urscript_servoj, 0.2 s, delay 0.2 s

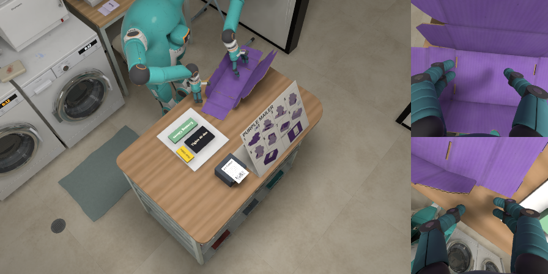R joints 112 76 -115 127 -86 53 -49, 376 -213 935, 8 11 -99, 46 -89 -6, 50, tips 0 -34 146, 12 33 147, -12 32 147. L joints 104 41 -91 100 -103 73 -3, 512 48 964, 37 5 -93, 5 -100 -3, 89, tips 0 54 145, 12 -53 146, -12 -53 146. Torso joints 483. Base. Camera 1010 -1208 2575, -26 41 -87, 88 47 -4
servoj([1.9630, 1.3181, -1.9990, 2.2122, -1.5062, 0.9203, -0.8597]) # right
rq_move(154) # right
set_thumb([0.000, -0.034, 0.146]) # right
set_index([0.012, 0.033, 0.147]) # right
set_middle([-0.012, 0.032, 0.147]) # right
servoj([1.8216, 0.7149, -1.5947, 1.7450, -1.7991, 1.2734, -0.0511]) # left
rq_move(74) # left
set_thumb([0.000, 0.054, 0.145]) # left
set_index([0.012, -0.053, 0.146]) # left
set_middle([-0.012, -0.053, 0.146]) # left
set_torso([0.483])
set_base([0.000, 0.000, 0.0000])

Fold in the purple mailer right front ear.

servoj([1.9620, 1.3178, -1.9993, 2.2109, -1.5058, 0.9199, -0.8611]) # right
set_thumb([0.000, -0.035, 0.146]) # right
set_middle([-0.012, 0.033, 0.147]) # right
servoj([1.8076, 0.7078, -1.5974, 1.7235, -1.7984, 1.2626, -0.0713]) # left
set_thumb([0.000, 0.053, 0.145]) # left
set_base([0.000, 0.000, 0.0001])
